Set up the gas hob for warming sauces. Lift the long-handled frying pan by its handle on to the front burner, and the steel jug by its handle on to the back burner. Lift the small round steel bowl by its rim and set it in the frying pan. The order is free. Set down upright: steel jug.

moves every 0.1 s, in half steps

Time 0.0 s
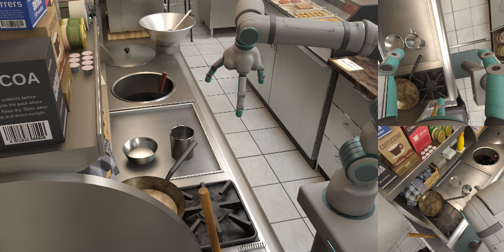C534 R543648519496597524587515453184t500394679i591553679m409553679e648598474

Rt500501500i499500500m501500500
R498502500498504500500t500512500i490494500m510494500
R492504498495512497500
R489506496493520494500t500510499i491495499m509495499
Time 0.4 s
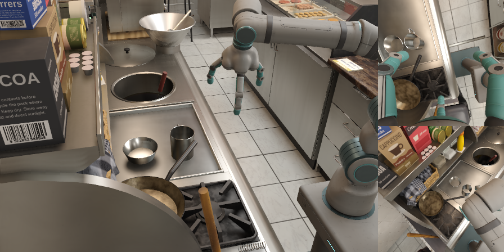C534 R542649519499598522584513447168t500406679i581547679m419547679e646598474

R487508493491526494500t500507499i491495499m509495499
R483510494489532494500t500506500i490494500m510494500
R481512494488534491500t500506500i490494500m510494500
R481512492486534491500t500506500i489494500m511494500
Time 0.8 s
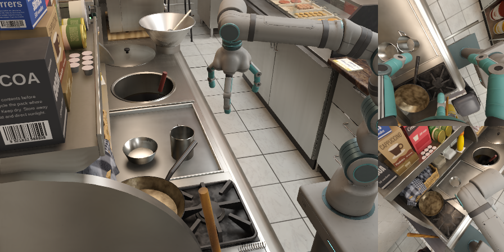C534 R538651517508599512570503428144t500415679i569540679m431540679e635598476

R483512492486534491500t500507500i490494500m510494500
R483512494488534491500t500508500i490494500m510494500
R481512494488536491500t500509500i490494500m510494500
R481512494487536493500t500509500i490494500m510494500
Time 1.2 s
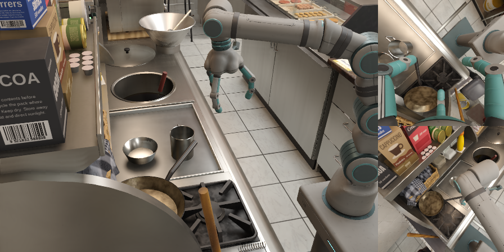C534 R535654515516599499548492412117t500425679i557533679m443533679e624599478

R483514494485534493500t500509500i490494500m510494500
R483512494486534491500t500509500i490494500m510494500
R483512492488534491500t500509500i490494500m510494500
R483512492488534491500t500512500i490494500m510494500
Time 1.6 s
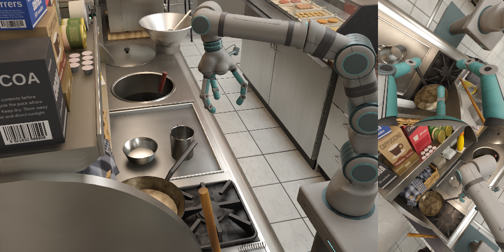C534 R532656513520597487526482405094t500435679i546526679m454526679e615601481

R483512494487534493500t500512500i489494500m511494500
R483514494485534493500t500512500i491495500m509495500
R485512495486536491500t500512500i495498500m505497500
R483512494488536491500t500512500i497498500m503498500
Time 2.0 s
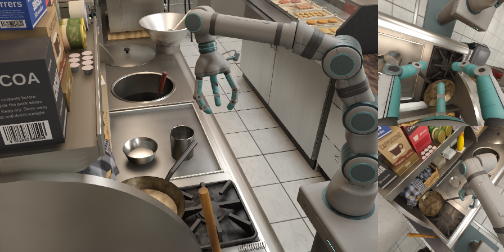C534 R527659511520593470495470405065t500453679i535520679m465520679e609604485

R483512494487534493500t500501500i498499500m502499500
R485512493485534493500t500508497i487492495m513492495
R485514493486536491500t500505500i500499500m501500500
R485512493488536491500t500509498i492495497m509495497
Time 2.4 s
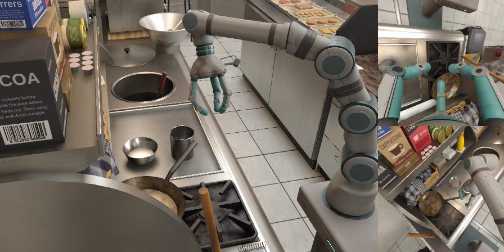C534 R524662509516588456468462413050t500461678i529516677m471516677e606606488

R485512495487534493500t500501501i506504502m494504502
R485514495487534493500t500499501
R483514492487534493500
R485512493485536493500
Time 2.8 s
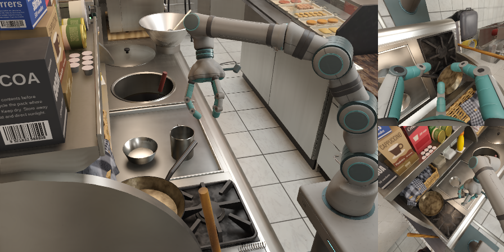C534 R520664507508583444445457428057t500461679i533519678m467519678e605606490

R485512493486536491500
R485512493488534491500
R485512493487534493500
R485512493487536493500
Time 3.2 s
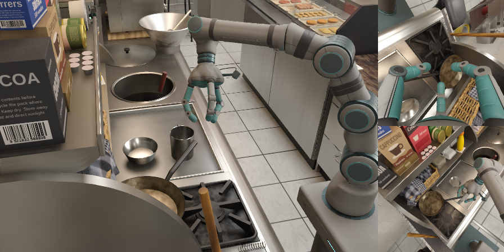C534 R516667505497576436426455450057t500461679i533519679m467519679e606606492

R485512493487536493500
R486512491487534493500
R486514491487534493500
R485512493488536491500
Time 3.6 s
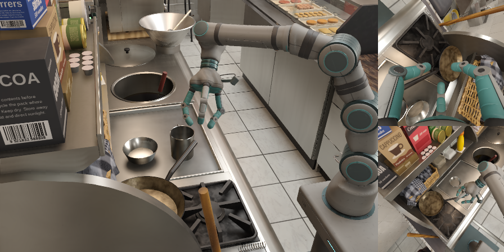C534 R513670503483570431413456476057t500461679i533519679m467519679e610605492

R485512493488536491500
R486512491487534493500
R486512491487534493500
R486512491488536491500
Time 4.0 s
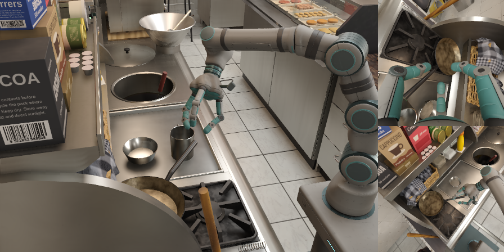C534 R509673501469565431408461504057t500461679i533519679m467519679e614604490

R486512491488536491500
R488512491487534493500
R486516491487534493500
R480528490487536493500
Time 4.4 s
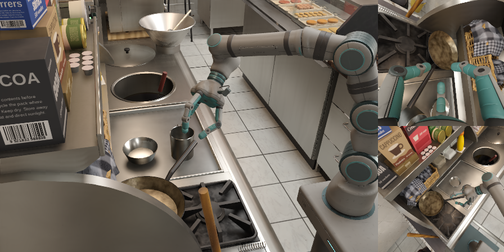C534 R505676499455561435411468532058t500461679i533520679m467519679e619602488

R472550486488534491500
R468566485491526494500
R468576487495514497500
R471568490498506500500
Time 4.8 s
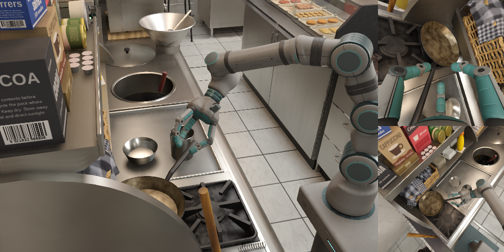C534 R498690497447559439416475548058t500461679i533520679m467519679e617603488

R479558494
R487534495
hold
hold
hold
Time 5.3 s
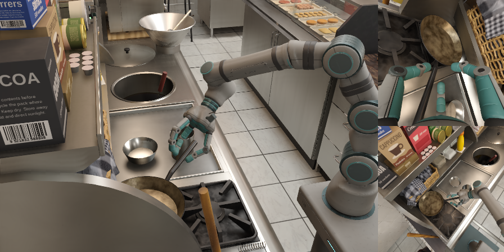C534 R495697496447559439416474548058t500461679i533520679m467519679e612605490

R500500500
R498504500
R491520496
R481540492
R475554491500502500500
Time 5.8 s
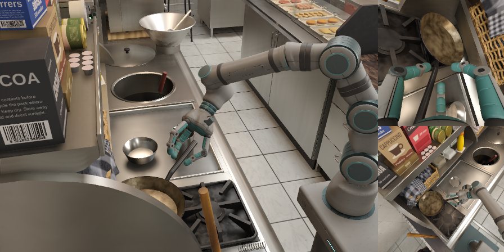C534 R493701495447559439416474548058t500461679i533520679m467519679e609607491

R473556492
R477554493
R481548494
R485538495
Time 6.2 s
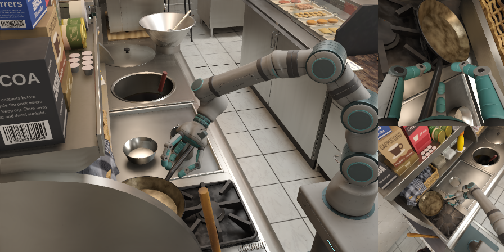C534 R488713493446559439417474549058t500461679i533520679m467519679e601611493

R489528496
R494514499
hold
hold
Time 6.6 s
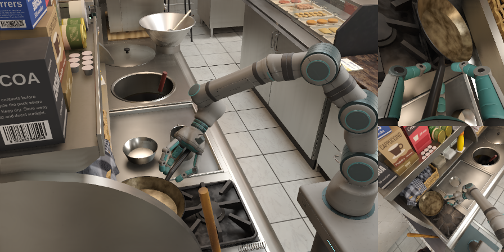C534 R486717493446559439417474549058t500461679i533520679m467519679e599613494

hold
Rt500514501i492495502m508495502
Rt500511504
Rt500511503i492495502m508495502
Rt500513500i491495501m509495501
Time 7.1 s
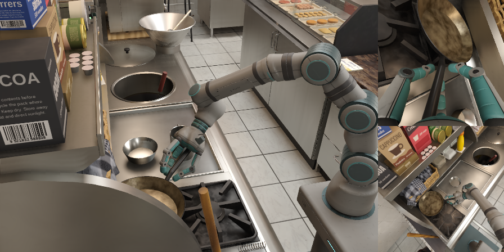C534 R486717493446559440417474549039t500473682i526515681m474515681e599613494

Rt500517497i490494500m510494500
Ri488493497m512493497
Ri486492495m514492495
R500500500t500507497i488493495m512493495
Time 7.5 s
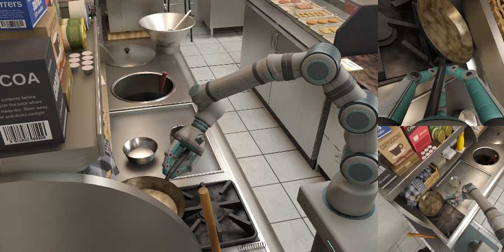C534 R487717493446559439417474549012t500487680i515509680m485509680e599613494

Rt500509496i487491494
Rt500511495i488489493
Rt500511494i488487491
Ri487485489
Ri486483487
Rt500510493i487482487
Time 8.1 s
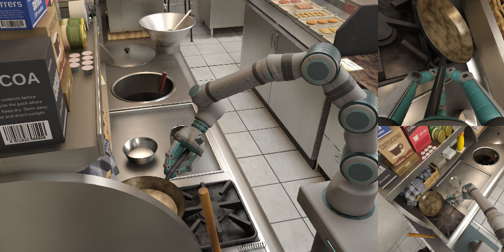C534 R486717493446559440417474549000t500490679i507506678m491504678e599613494

R500496500
R500494500
hold
hold
hold
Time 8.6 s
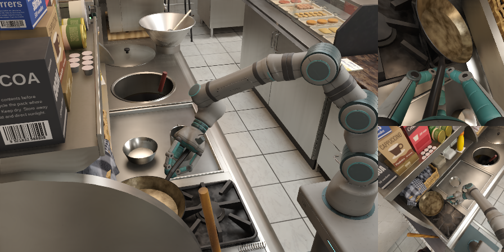C534 R486717493446559440417474549000t500489679i506504677m491503678e599613494

R506488501496500501500
R510478502493500503500
R513470505491498504500
R513464505489498506500t500502500i498499498
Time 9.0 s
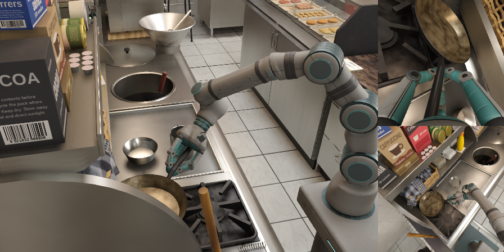C534 R488714493445557439417474550000t500488679i506503677m490503678e601612494

R512462502486498507500t500505500i498499497
R509466504486498509500t500509498i497499496
R507476504486500507500t500515494i497498498
Rt500520490i496496497
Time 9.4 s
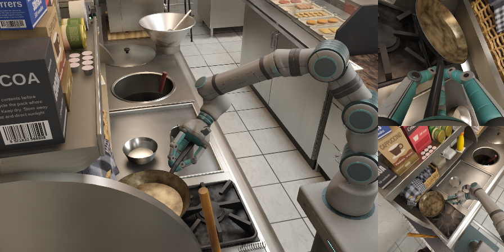C534 R490708494444554437418473550002t500485682i507505676m491504678e604610494

Rt500523486i494493497
R500494500489500504500t500524484i492490495
Ri491487494
R502494500t500523484i490485492
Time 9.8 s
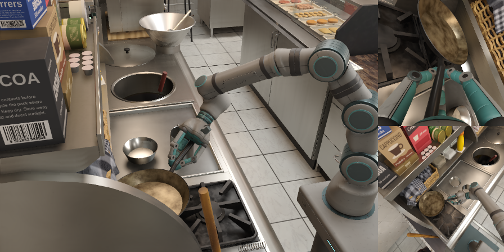C534 R490708494445554436417474550001t500488680i505505677m490504678e604610494

R517496506489496506500
R534496513486490507500
R551498521485484505500
R562498527487480503500
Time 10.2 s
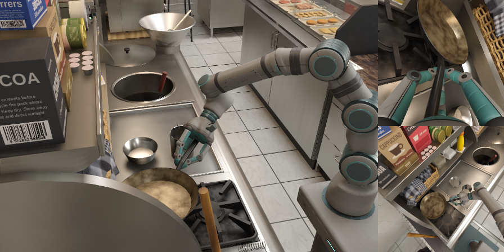C534 R497708496449552432414474545000t500488680i504505678m489503678e605610495

R572498529489476504500
R575498530489474504500
R575498530489472502500
R573500530489474502500
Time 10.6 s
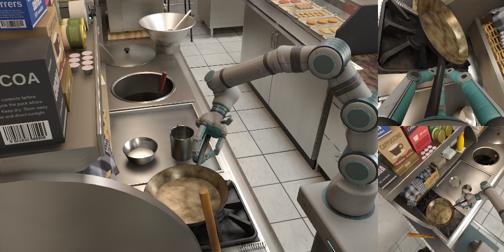C534 R513708503461552424408473528000t500488680i504504678m489503678e606611499

R563508523492478500500
R549518518496482499500
R529526510498490498500
R512528502500496498500
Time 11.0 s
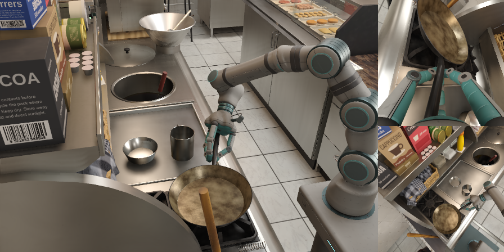C534 R524712507472556422405473516000t500487680i504504678m489503678e606612501

R502526498500498500500
R502522500498500500500
R502514500t500500501i501498497
R500506498
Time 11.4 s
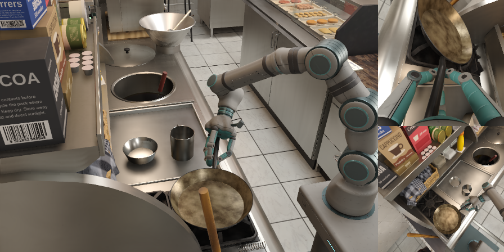C534 R524717507472558423405473514000t500490678i504505677m489504679e605613502

Rt500500502i500497498
Rt500503501i498494497
Rt500492500i510503500m492506500
Rt500489499i509504500
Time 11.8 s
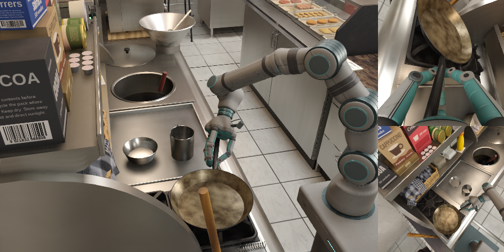C534 R524717506472557423405473515001t500488682i507505677m490504678e605613502

Rt500489499i509505500m492506500
Rt500489498i509505499m492506499
R500502500505500497500t500489497i508505499m491506499
Rt500486499i509505499m490506501
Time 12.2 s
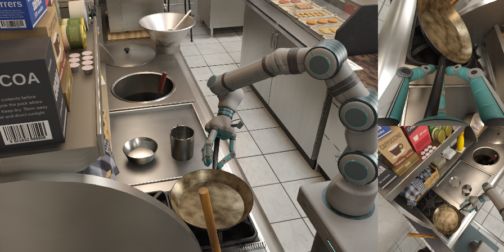C534 R524717506472558423405474515031t500471678i519512675m479512677e605613502

R500500500t500485501i513507502m487507502
Ri515508503m487507502
Rt500495500i512506503
hold
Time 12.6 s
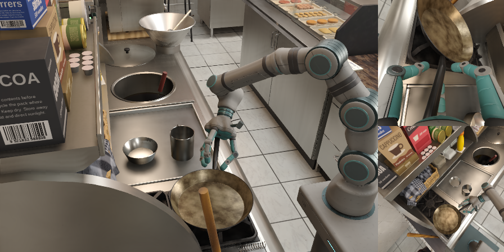C534 R524717506473559424404474514064t500457679i535521678m464520679e605613502

Ri503501501
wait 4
R500502500
hold
hold
